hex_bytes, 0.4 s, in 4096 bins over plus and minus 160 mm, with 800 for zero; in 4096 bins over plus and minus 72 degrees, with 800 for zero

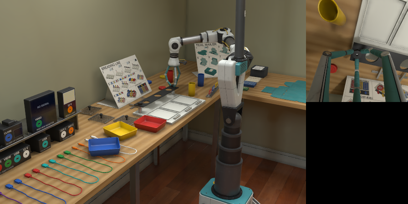R 149 853 2594, 0 100 0, -75 0 -66, 26, tips 0 -19 199, 17 10 198, -17 9 199. Base. Camera 1794, 0 35 93, 100 0 0

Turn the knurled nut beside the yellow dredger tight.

7FE8098028047FF8E8D5780075582F8E584B84C71F880850800800800
